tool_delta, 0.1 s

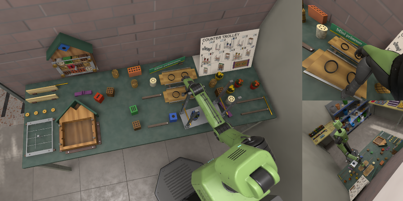R 233 1291 625, 0 100 1, -19 -1 98, 96, tips 16 -24 116, 21 117 117, 4 118 118, -12 119 114. Base. Camera 1381, -1 92 38, 100 1 0

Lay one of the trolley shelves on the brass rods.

R504500519501501499500t500500500i500499500m500499501r500500500
